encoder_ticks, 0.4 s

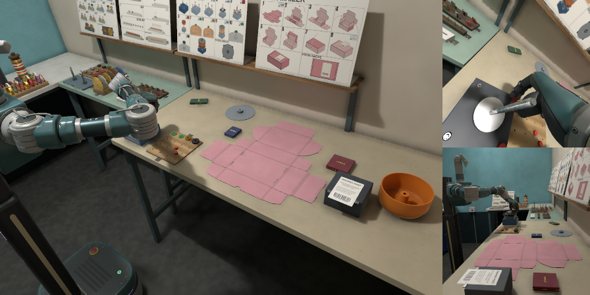R joints 84 44 -85 112 49 -82 76, 565 -97 119, 1 0 -100, 99 -11 1, 8, tips 15 35 124, 24 56 126, 6 59 125, -10 43 56, -22 41 51. Torso joints 652. Base. Camera -199 -1174 834, 60 53 -60, 60 -79 -9
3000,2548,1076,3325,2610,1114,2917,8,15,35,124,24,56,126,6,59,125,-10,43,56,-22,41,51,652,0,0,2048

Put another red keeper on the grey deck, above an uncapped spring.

3003,2549,1069,3324,2610,1118,2920,0,16,44,121,23,51,124,6,56,123,-10,42,56,-21,41,51,652,0,0,2048
